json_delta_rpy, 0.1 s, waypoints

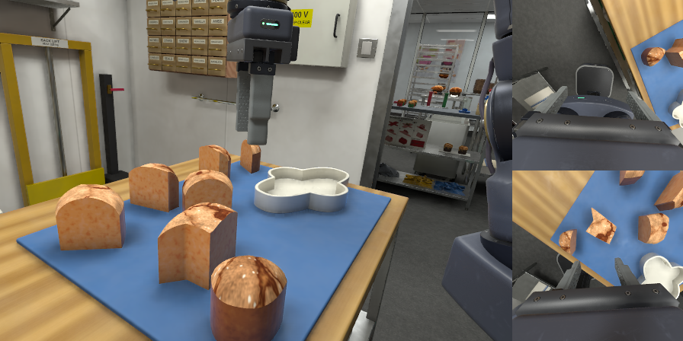R 389 -341 213, 0 0 -100, -17 -98 0, 63. L 350 -13 316, 0 0 -100, 0 -100 0, 110. Base. Camera 533 0 281, -39 -86 -31, -92 39 7

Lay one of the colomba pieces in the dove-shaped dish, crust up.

{"right": {"position": {"x": 18.6, "y": 49.3, "z": -47.0}, "rotation": {"roll": -0.1, "pitch": -0.1, "yaw": -7.1}}, "left": {"position": {"x": -1.1, "y": 3.2, "z": 0.0}, "rotation": {"roll": 0.1, "pitch": 0.1, "yaw": 0.1}}, "base": {"forward": 0.1, "left": 0.2, "turn_left": 0.0}}
